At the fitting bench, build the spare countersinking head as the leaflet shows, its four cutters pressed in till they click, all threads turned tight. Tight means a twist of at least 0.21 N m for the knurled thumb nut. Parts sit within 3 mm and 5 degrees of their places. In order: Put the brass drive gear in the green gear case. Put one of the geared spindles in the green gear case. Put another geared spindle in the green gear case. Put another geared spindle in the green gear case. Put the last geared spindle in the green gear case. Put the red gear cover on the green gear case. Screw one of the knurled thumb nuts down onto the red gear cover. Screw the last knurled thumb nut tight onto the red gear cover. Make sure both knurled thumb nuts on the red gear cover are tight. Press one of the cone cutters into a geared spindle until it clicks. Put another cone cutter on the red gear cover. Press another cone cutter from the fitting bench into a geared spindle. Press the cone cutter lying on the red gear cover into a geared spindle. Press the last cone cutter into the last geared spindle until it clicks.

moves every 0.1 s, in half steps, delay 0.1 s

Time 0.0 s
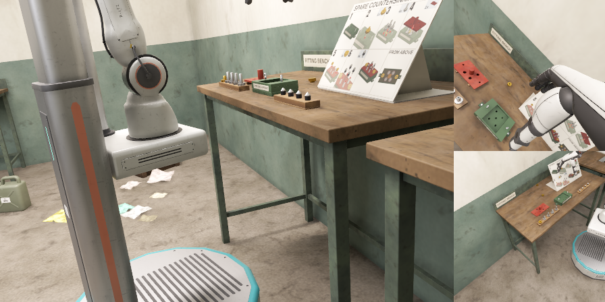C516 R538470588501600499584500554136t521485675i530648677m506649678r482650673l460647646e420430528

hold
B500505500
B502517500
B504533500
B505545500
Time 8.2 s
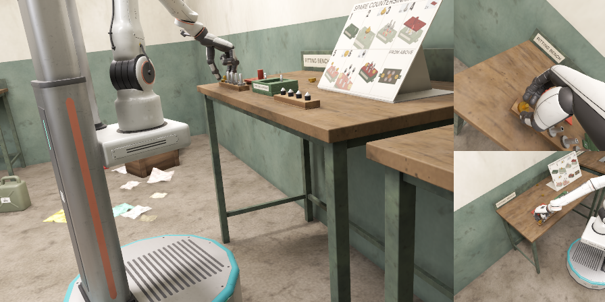C516 R493536685506600502590493543028t521542677i534591678m509591678r486557594l470556585e426430578

hold
Rt500505500i500496500m500495500
Rt500504500i500496500m500495500
Rt500504500i500496500m500495500
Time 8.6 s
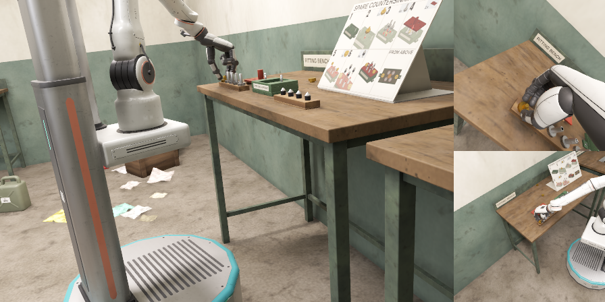C516 R493536685506600502590493543017t521548677i534586678m509585678r486557594l470556585e426430578

Rt500504500i500496500m500495500
Rt500504500i500496500m500495500
Rt500504500i500496500m500495500
Rt500504500i500495500m500495500
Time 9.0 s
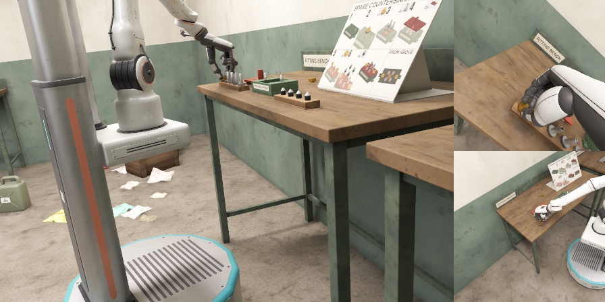C516 R493536685506600502590493543006t521552677i534581678m509579678r486557594l470556585e426430578

Rt500500499i500495500m500495500
Rt500503499i499499499m500499499r500500499
Rt501507498i499499499m500499498r500500496l500500497
Rt501510498i499499499l501500496
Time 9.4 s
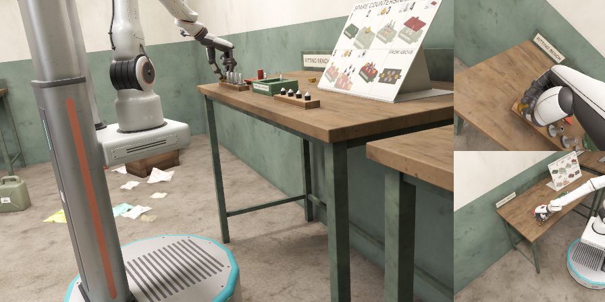C516 R493536685506600502590493543004t521553676i534580678m509577678r486557593l470556584e426430578

Rt501508498i499497499m500497499r500500496
Ri499496499r500500496l501501496
Rr500500496
Rt500506498i499495498r500501496l500501497
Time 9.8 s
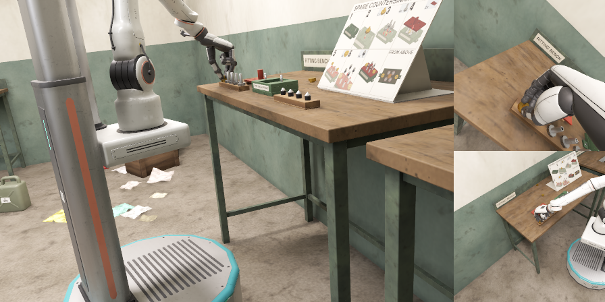C516 R493536685506600502590493543003t522554676i533581678m509577678r486557587l470557579e426430578

R501486498r500501496l500501497
R501466498
R503440492r499501496l500501497
R506418482
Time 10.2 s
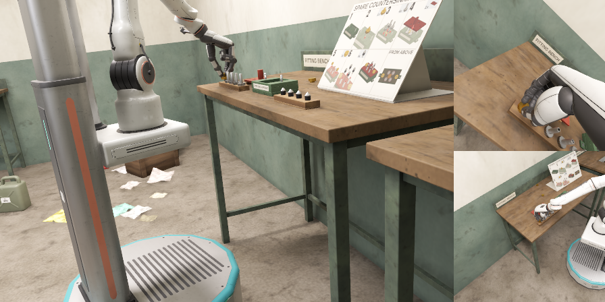C516 R494530685506600502590493543003t521554676i533580678m509576678r486557583l470558575e425429575

R517420458502502501500r499501497l500501497
R532448426
R543478405500504500500r500502498
R548488395500506500500
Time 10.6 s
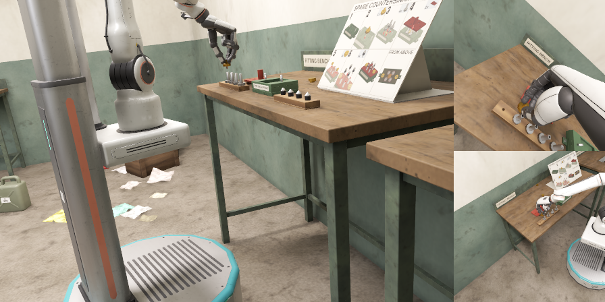C516 R500518671506600503591493541003t521554676i533580678m509576678r486558580l469559573e419429563

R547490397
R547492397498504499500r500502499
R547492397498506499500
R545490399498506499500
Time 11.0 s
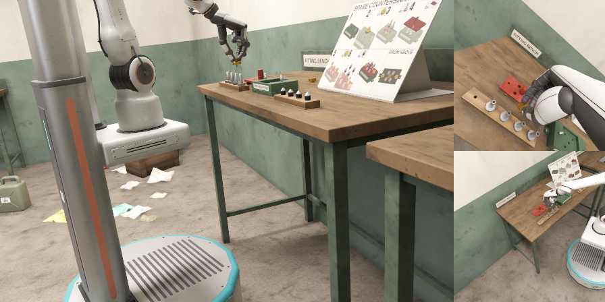C516 R510516649506600504592493538003t521554676i533580678m509576678r486561579l469559572e411430554

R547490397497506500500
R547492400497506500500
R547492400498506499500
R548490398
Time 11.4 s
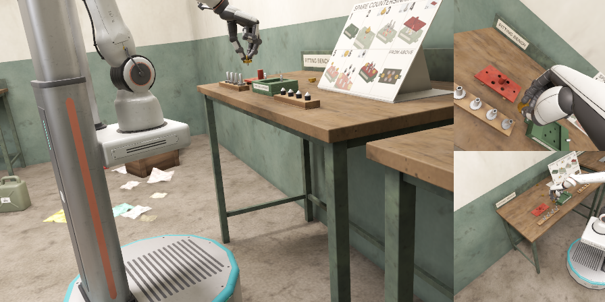C516 R521515627506600503594493534003t521554676i533580678m509576678r486561579l469559572e402431554

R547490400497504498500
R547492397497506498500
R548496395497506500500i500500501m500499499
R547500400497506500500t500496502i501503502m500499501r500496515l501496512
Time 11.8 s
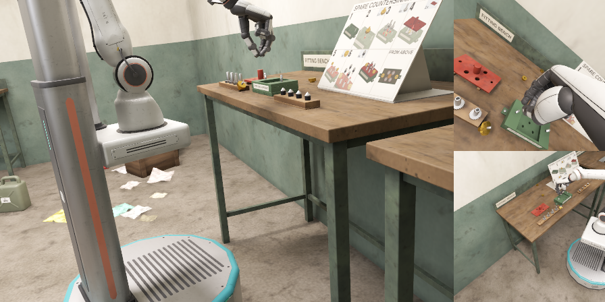C516 R531513605506600503595493531000t522559675i533576677m509574677r486561579l469559572e400431559

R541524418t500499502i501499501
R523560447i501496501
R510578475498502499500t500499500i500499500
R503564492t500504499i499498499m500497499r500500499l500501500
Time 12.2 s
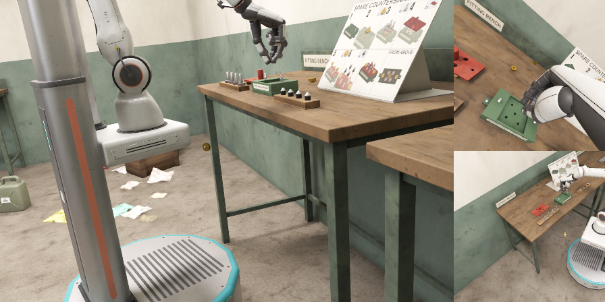C516 R537523592506600503595494529000t521557677i534575679m509574678r486557594l470555584e405430563

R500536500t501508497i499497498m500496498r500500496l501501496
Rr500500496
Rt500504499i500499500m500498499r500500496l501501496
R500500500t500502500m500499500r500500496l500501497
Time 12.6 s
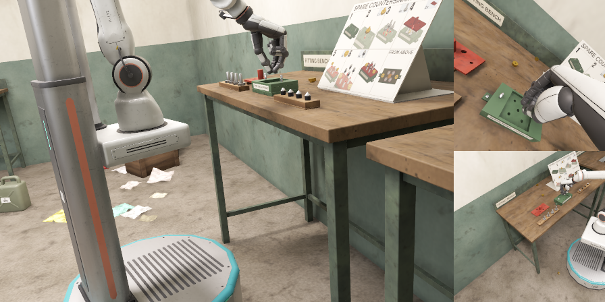C516 R537527592507600502595493529000t522559676i533574677m509573678r486557590l470556580e406430563

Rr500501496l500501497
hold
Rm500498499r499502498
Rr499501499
